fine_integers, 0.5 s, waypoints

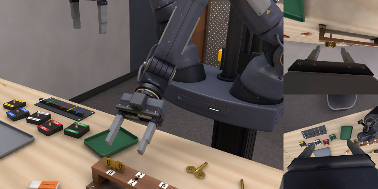R 448 -214 302, 0 0 -100, 0 100 0, 110. L 566 50 88, 83 26 -50, -30 95 0, 70. Camera 918 430 424, -67 -63 -39, -68 73 0
44815,-21365,30175,-4,-31395,-22,11000,56550,4974,8753,-3213,20765,1810,6995

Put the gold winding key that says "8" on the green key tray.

44817,-21372,30171,-4,-31405,-9,11000,60470,6143,6726,-3173,20701,1870,6995
